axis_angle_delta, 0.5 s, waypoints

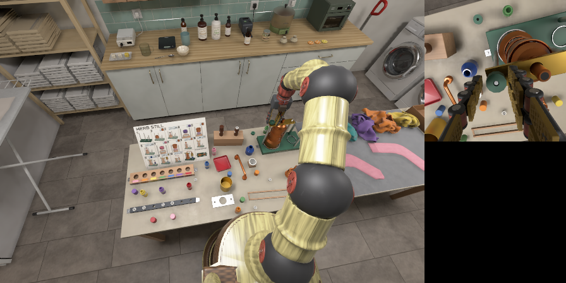R 691 -184 1086, 0 0 -100, -7 -100 0, 38. Base. Camera 51 187 1895, 53 -2 -85, -3 -100 0

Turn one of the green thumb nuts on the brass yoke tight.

position: 0.0 0.0 0.0; rotation: 0.01 0.00 1.00 51.4
base: 0.0 0.0 0.0
